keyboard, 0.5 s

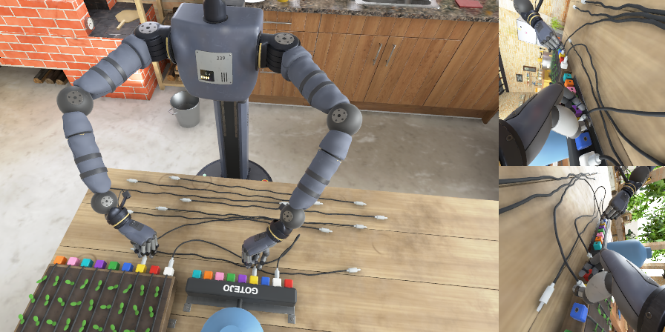R -335 944 360, -4 86 -51, 100 0 -8, 10, tips 15 29 124, 15 65 125, 7 43 72, -10 41 62, -22 39 57. L 20 943 324, -4 84 -54, 100 1 -6, 10, tips 15 -30 124, 15 -65 125, 6 -43 74, -10 -41 64, -21 -39 58. Base. Camera 990, 0 79 61, 100 -1 0

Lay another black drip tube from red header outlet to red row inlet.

R> a1 r30 w8 k2 e12 l1 x1 thumb 0 1 0 index 0 -1 1 middle 0 -1 4 ring 0 0 2 little 0 0 2 L> d27 r43 w8 k1 q10 j1 index 0 1 0 ring 0 0 2
